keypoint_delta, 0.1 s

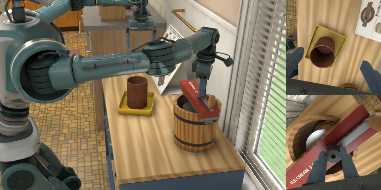R 226 536 1064, 0 100 0, -30 0 -95, 26. L -5 496 1476, 0 100 0, 100 0 8, 110. Base. Camera 786, 0 46 89, 100 -1 0

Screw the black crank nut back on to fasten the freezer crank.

R500500500498500470500500527 L500500500 B500500500
